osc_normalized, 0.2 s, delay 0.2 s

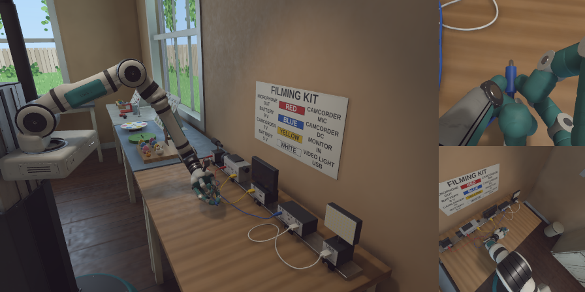R 662 -33 77, 42 -76 -51, -73 5 -68, 23, tips 0 24 109, 26 -8 108, 8 6 147, 16 -19 81, -11 -6 148. Base. Camera 625 -966 649, 6 94 -34, 100 -7 -2

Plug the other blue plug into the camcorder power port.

[0.066, 0.175, 0.014, 0.025, 0.022, 0.411, 0.66, 0.000, 0.000, 0.000, 0.000, 0.000, 0.000, -0.016, 0.001, -0.004, 0.000, 0.000, 0.000, 0.019, 0.016, -0.017, 0.000, 0.000, 0.000]
